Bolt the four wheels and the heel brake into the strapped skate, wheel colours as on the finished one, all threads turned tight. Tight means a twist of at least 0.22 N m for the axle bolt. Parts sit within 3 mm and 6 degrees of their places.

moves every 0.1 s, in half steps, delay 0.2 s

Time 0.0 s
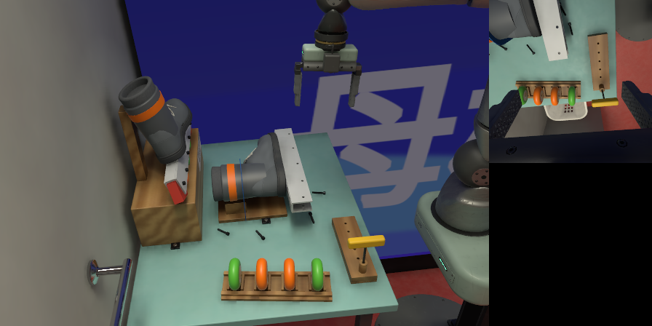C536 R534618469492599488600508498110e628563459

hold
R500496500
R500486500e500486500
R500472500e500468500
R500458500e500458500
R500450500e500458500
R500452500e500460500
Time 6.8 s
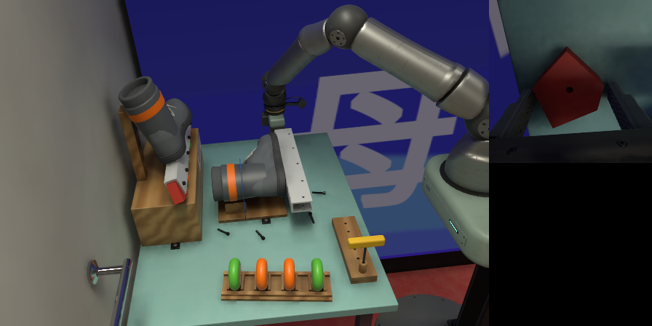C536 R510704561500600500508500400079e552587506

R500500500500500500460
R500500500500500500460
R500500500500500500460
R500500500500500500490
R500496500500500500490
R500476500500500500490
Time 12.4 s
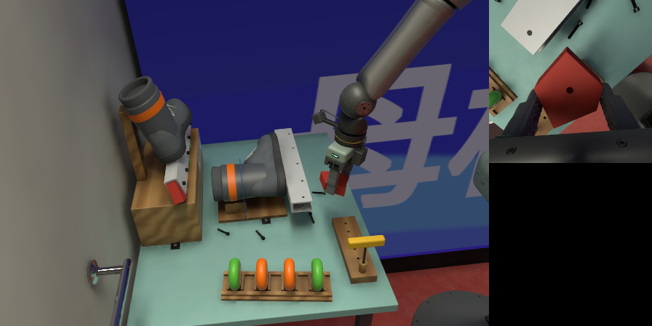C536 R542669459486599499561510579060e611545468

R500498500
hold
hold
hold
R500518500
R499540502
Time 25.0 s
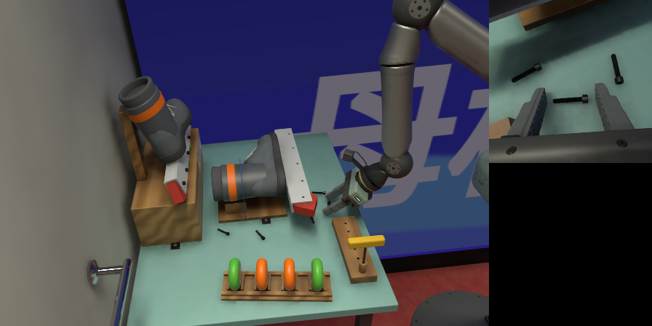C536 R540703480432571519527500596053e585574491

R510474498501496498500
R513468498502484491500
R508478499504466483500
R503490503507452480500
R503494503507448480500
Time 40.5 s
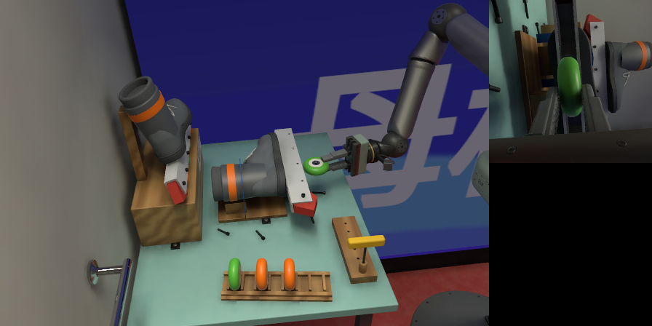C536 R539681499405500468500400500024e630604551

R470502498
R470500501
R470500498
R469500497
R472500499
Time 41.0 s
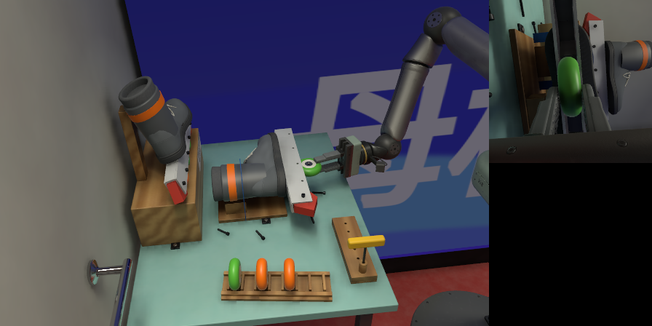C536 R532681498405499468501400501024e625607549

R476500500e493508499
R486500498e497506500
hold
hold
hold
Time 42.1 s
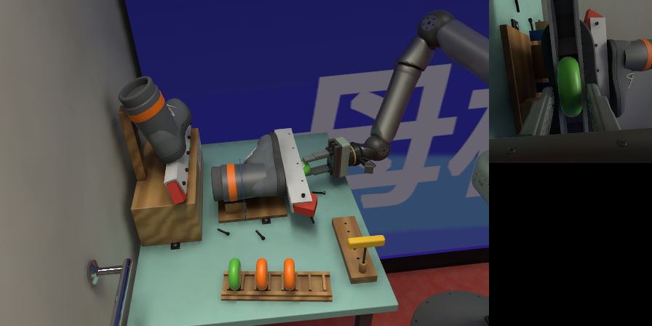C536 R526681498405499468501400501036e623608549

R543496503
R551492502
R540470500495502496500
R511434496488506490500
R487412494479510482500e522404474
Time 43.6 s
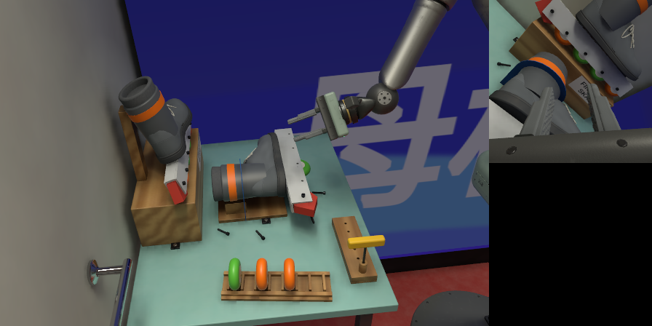C536 R512644484406533498474430567036e619559516

R419506446465540483500e425506425
R421512445465542486500e424518429
R424522445466542487500e420536436
R430540453466544487500e418554448
R439560461468546488500e417570455
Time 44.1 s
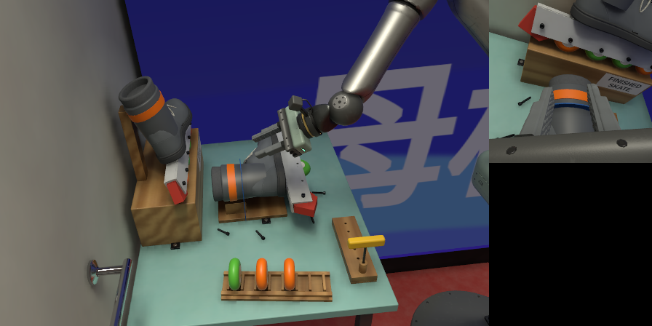C536 R489646468415550516496462592036e597563496

R454582468471546491500e421582460
R470596477471548494500e429588466
R482602487474548496500e440588469
R490606494477548496500e448588468
R493602496481540497500e457584471
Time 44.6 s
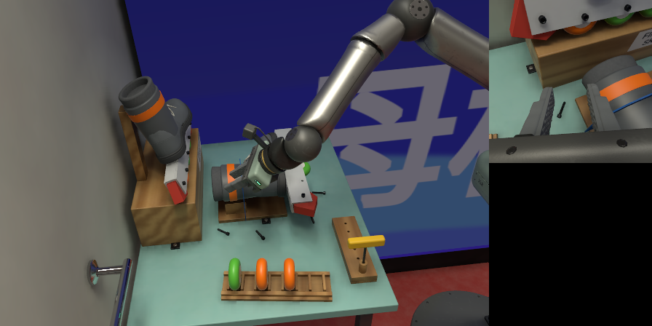C536 R476667458432565534536489593036e576585485

R493594496487528500500
R491578498492518501500
R490558502
R493536505
R497514503
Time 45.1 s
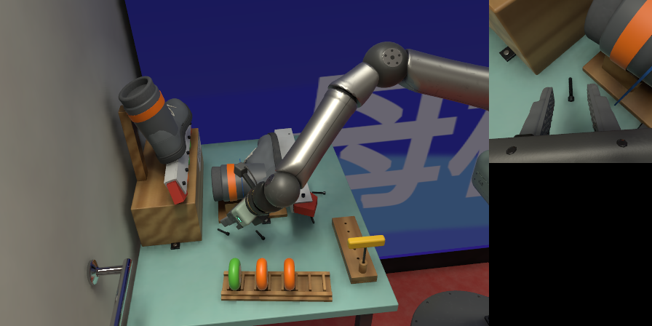C536 R473692457444571543561500579036e568604479

hold
hold
hold
R495518503500502500488
R491536508
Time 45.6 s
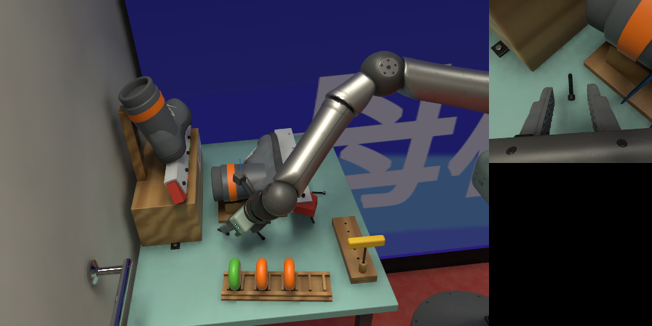C536 R473695458444571543561500580036e568606479

R491538508
R492528506
R495516503
hold
R500500500
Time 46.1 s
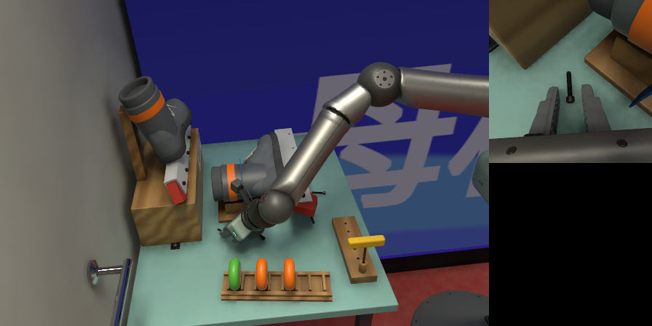C536 R471703459444571543561500579024e566612477

hold
R500500500500500500476
hold
hold
hold
R500496500
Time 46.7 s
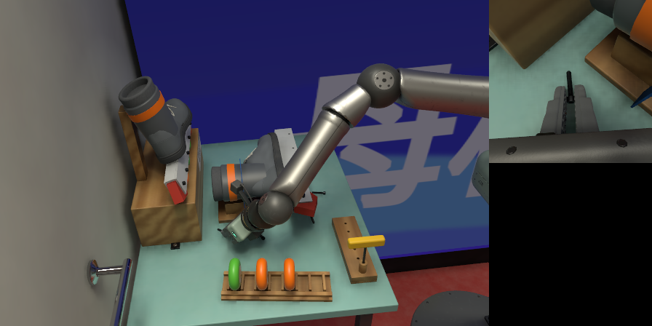C536 R471703459444571543561500579009e566612477

R500476500
R502452501499502502500e508472515
R503426503490506505500
R503408503479512509500
R506398502466522515500
R507396501456528517500
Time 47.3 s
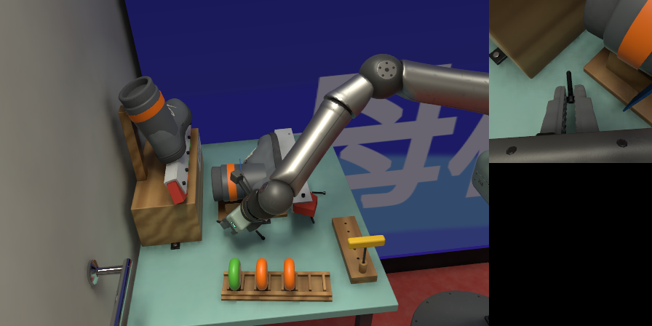C536 R471690460444571541564506577009e569602482

R507394501450530518500e537444553
R506394502452532516500e538452551
R507396504450532515500
R512398505450532512500
R527404518450532509500
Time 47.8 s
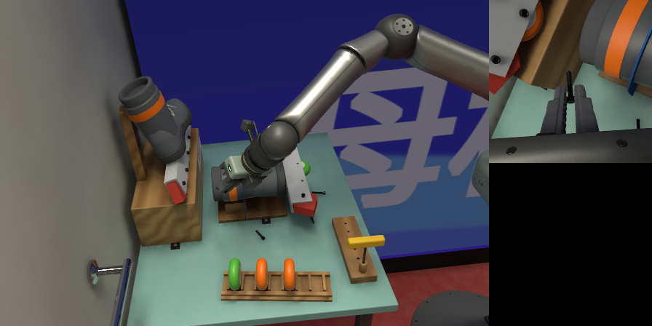C536 R473661460441577525577545545009e580586495

R540414530449534507500
R558434542449534507500e574462574
R571456553449534504500
R578478562449532501500
R583494563449532498500
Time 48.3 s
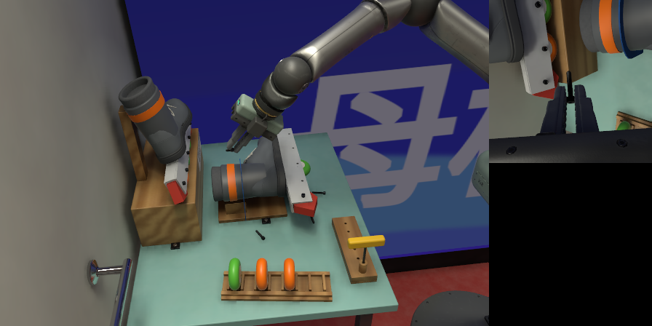C536 R484638468439579506579561492009e598574513

R585502563449534495500
R585508563450534494500
R581522562450534491500e590524573
R577540558448534490500
R563564546449532488500
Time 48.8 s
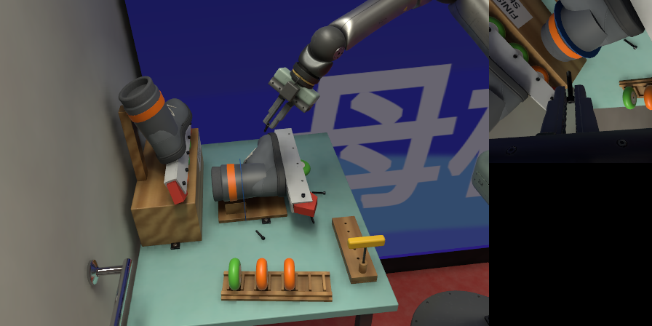C536 R507637485440579487569542441009e624573533

R546582532454530486500
R527592521464526487500
R516592512474518491500
R510574506485510495500
R506552502
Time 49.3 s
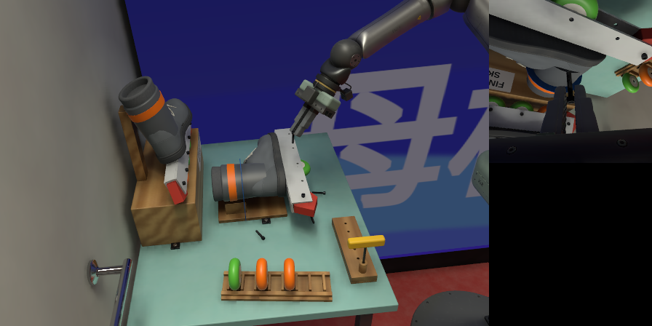C536 R520657495443577471550504414009e634587545

R503526500
R500508500
hold
hold
hold
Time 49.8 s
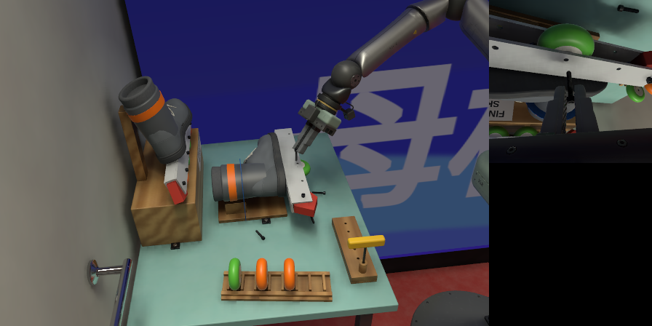C536 R521666495443576469548500412009e633589546

hold
hold
R499498502
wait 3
R500502500498500499500
R503506503
R505508504497500500500
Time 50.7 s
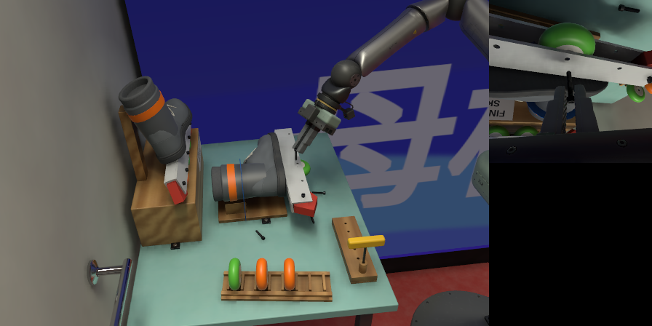C536 R521666496444576469548500412009e633590546

R505510504
R503510505497500500500
R503510503497500500500
R502510501
R500510500
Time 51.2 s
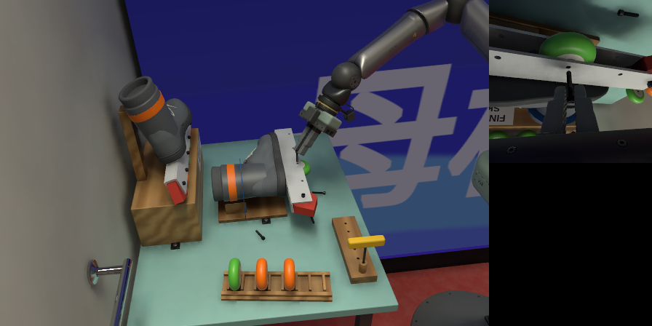C536 R522669497443576467548498412009e634593548

R500508500
R500510500
R500510500
R500510500
R500510500
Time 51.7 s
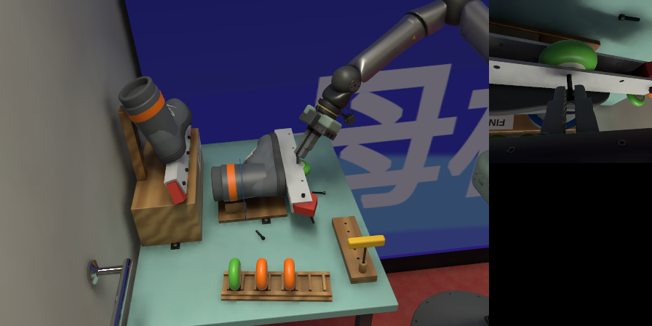C536 R522672497443576467548498412009e633594548

R500510500
R500508500
R500508500
R500510500
hold
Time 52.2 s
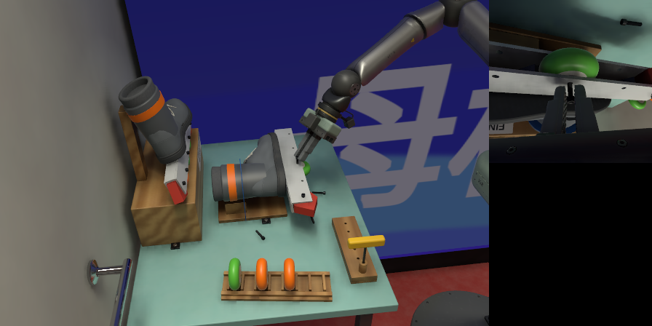C536 R522674497443576467548498412009e633594548

R500502500
hold
hold
R500500500500500500537
hold
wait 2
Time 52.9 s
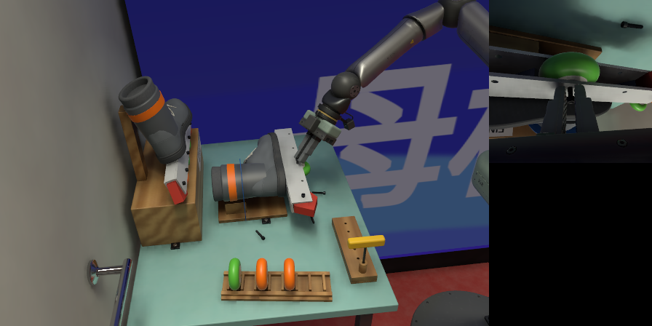C536 R522675497443576467548498412029e632595548

R500498500
R503484497498502499500
R506464490497504497500
R501458469488514490500
R490460447477526478500
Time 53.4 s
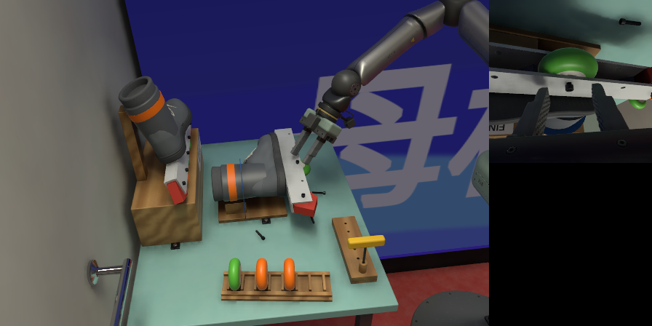C536 R523671496444576467547496412046e633592547

R487470436471534470500
R487478436468538467500
R487486436468540464500
R487492436470540464500
R487496436472542465500
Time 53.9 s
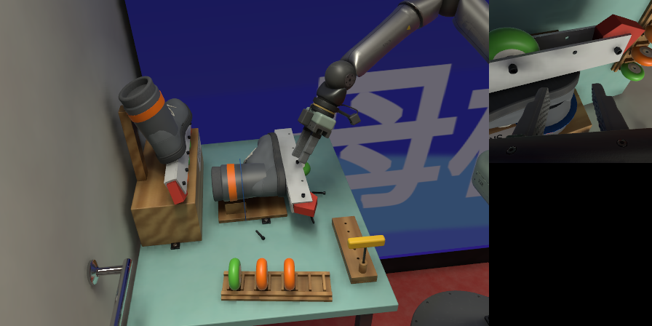C536 R520664479454581462511463408046e622583539

R487496436473542464500
R488498434475542462500
R488500437477542462500
R488500437477542462500
R487502436480544462500
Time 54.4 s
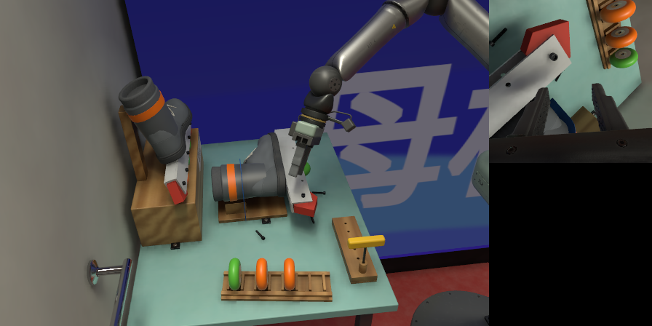C536 R516663461468585457459447426046e608578527

R488506434481544460500e452504458
R488506434483544462500e452520467
R487512439484544460500e453530472
R487514439487544460500e451534471
R488522440488544458500e451538468
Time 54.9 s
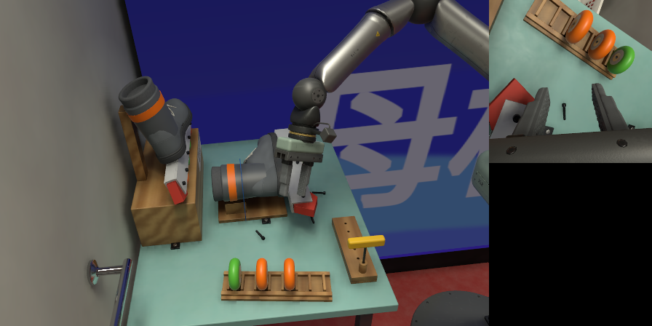C536 R513664443481586453416461462046e595581516

R490528444490544460500e453538465
R490538444491542461500e453544465
R490546444494538464500e453550465
R492546454497526476500e461548472
R495540466499512489500e476538482
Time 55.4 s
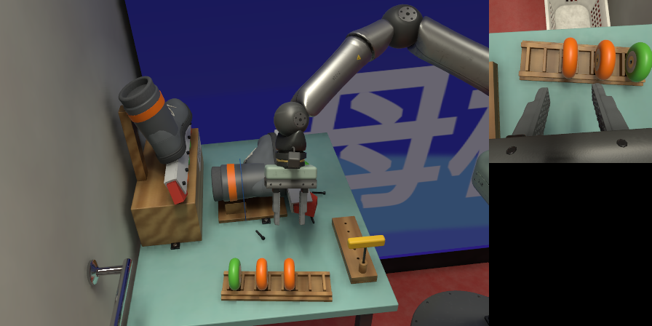C536 R510674427495587450400496502046e582593507

R497524482
hold
hold
R500500503
hold
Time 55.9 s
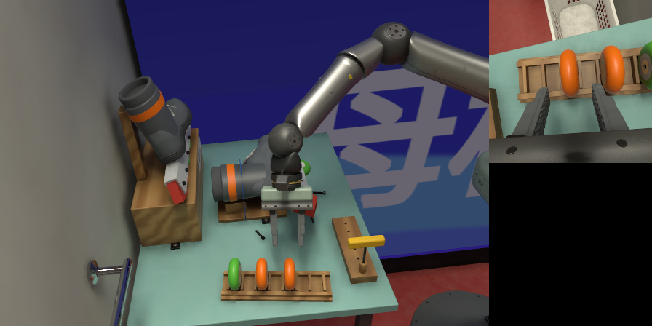C536 R509679422497587450400501507046e578598504

hold
R499514492
R500530484
R499538480
R500536479
R499532480
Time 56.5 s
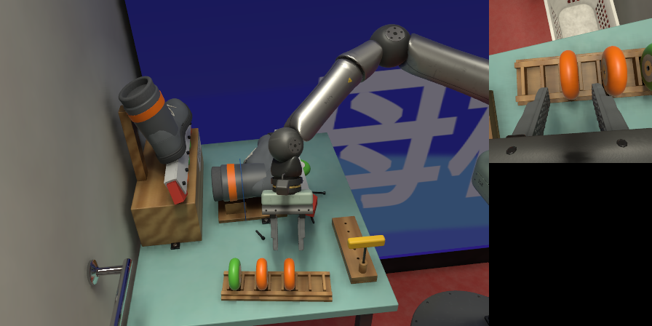C536 R509684420497587450400501507046e576601502

R499526486
R499514492
hold
hold
R502500501500500500460
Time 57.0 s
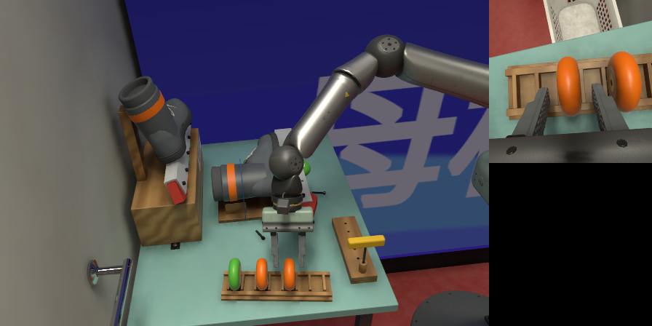C536 R509690416497587450400501507046e574604500

R500500500500500500460
R500500500500500500460
R500500500500500500490
R500496500500500500490
R500476500500500500490
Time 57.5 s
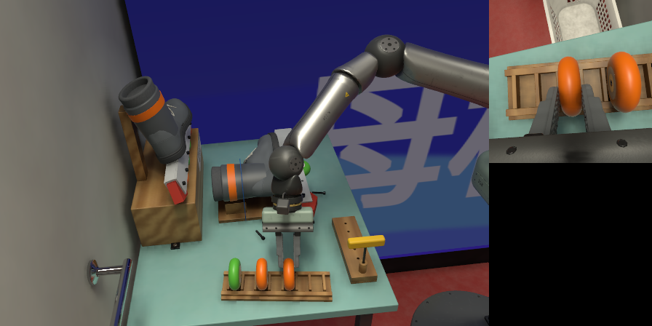C536 R509690416497587450400501507023e574604500

R502452504
R513432519
R522422535499500504500
R529424549496498520500
R531436556493498536500
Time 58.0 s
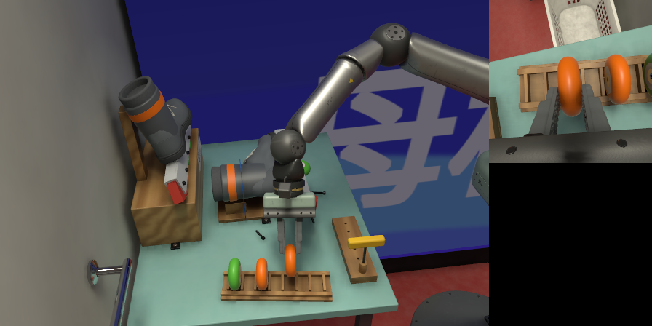C536 R511676420496587450400499507023e580595504

R531450561492498549500
R532464564493498557500
R532476567496500560500
R535482567499502560500
R537488564500502558500e560400454
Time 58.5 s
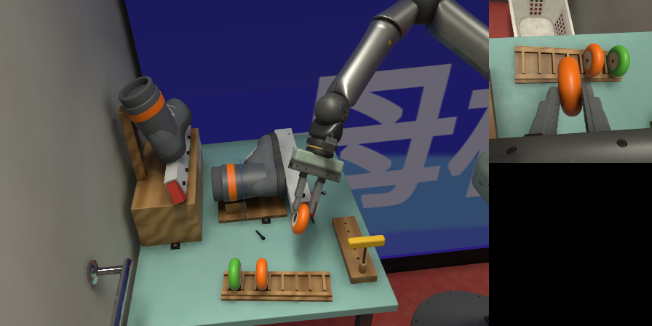C536 R520664438458572446412454507023e604576521

R536490565503504558500e536420443
R532492570506508558500
R534496574507510559500
R535504573510512559500
R535514570512516560500
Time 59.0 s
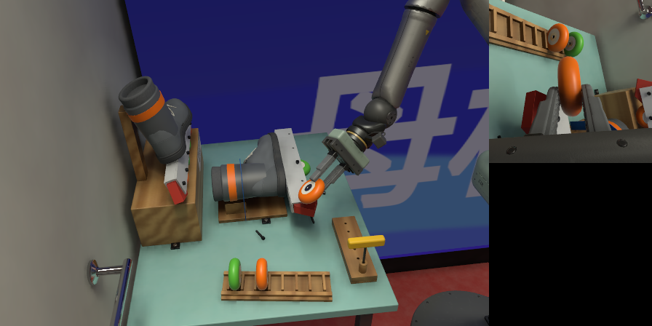C536 R531662457423540451450414508023e613560513

R532530564513518559500
R530544560512518553500
R529558552508514536500
R526566543504508520500
R509556529
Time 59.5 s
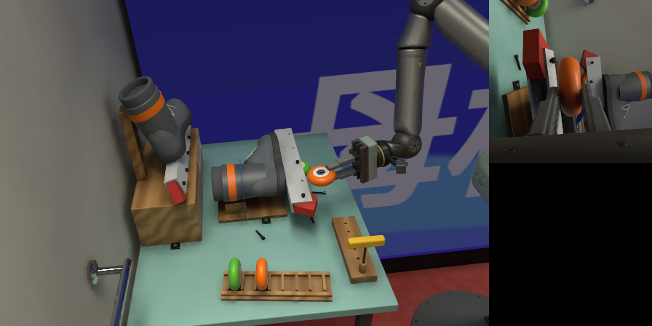C536 R540672474406503467496400501023e606589532

R491538519
R489518509
hold
hold
hold
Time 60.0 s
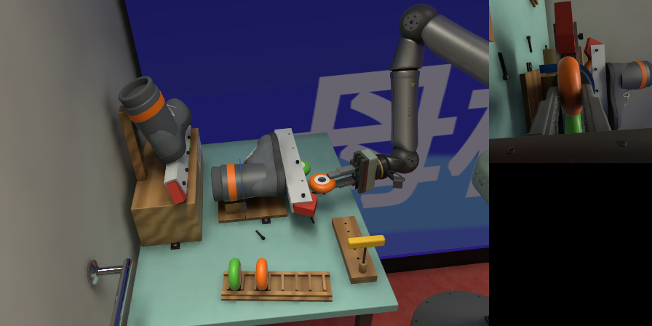C536 R540681479405500468500400500023e605599536

R487500497499500502500
R474502496
R470502498500500503500
R470500498
R470500498
R470500498
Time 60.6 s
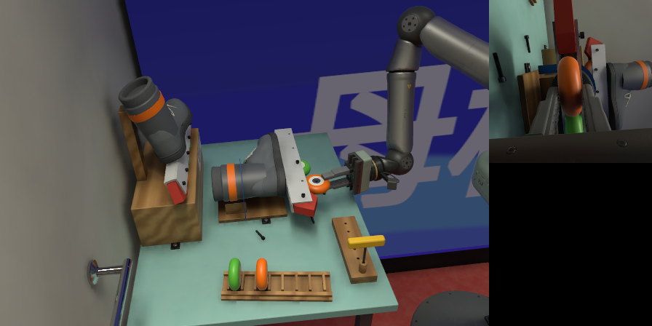C536 R535681479405499468501400500023e603601535

R472498499
R476498498
R486500498
hold
hold
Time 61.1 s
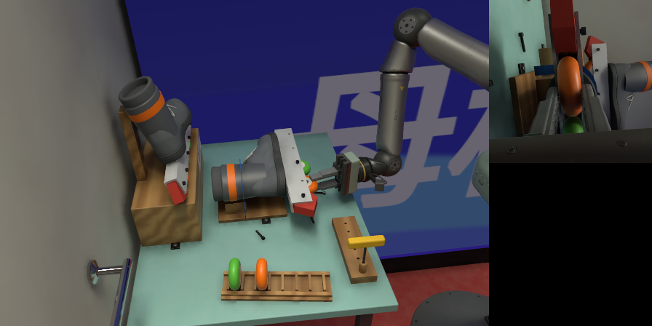C536 R527681478405499468501400500023e600601533

hold
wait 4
R500500500500500500512
hold
hold
hold
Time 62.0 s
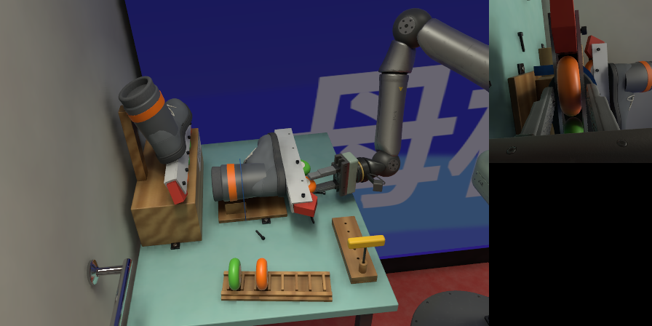C536 R527681478405499468501400500035e600601533

R513502500
R536500502
R543500505513502500500
R529502506537502503500
R515506505554502505500
R507506504559502506500
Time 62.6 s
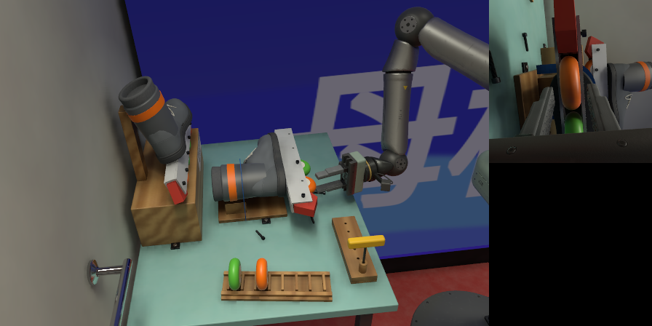C536 R534682479405501469501400492035e602598533

R506504505560502504500
R503504505560500504500
R503506505560498504500
R503506505560496501500
R503504505560496501500
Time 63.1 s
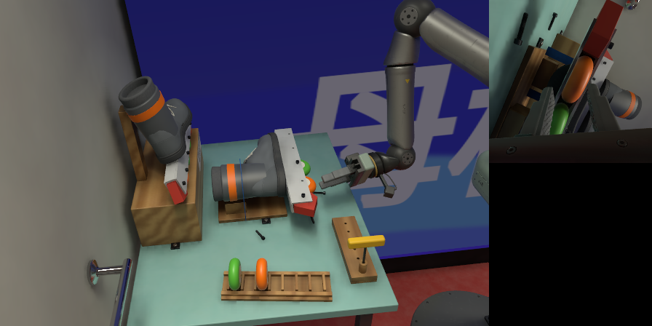C536 R536683480405513473506420440035e596588523

R503504505560494501500
R502506507560492501500
R503506508559490498500
R505506507559490498500
R503504505559488498500
